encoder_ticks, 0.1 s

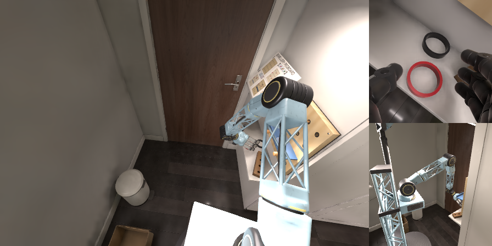R joints 1 60 17 107 78 -66 49, 766 -66 68, 39 -72 -57, -73 -62 29, 89, tips 0 -57 175, 30 55 178, 0 55 178, -30 55 178. Torso joints 507. Base. Camera 18 227 939, 66 20 -73, 29 -96 0
2062,2726,2244,3260,2932,1303,2600,89,0,-57,175,30,55,178,0,55,178,-30,55,178,507,0,0,2048

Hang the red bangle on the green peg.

2064,2743,2236,3251,2915,1306,2613,89,0,-57,175,30,55,178,0,55,178,-30,55,178,507,0,0,2048
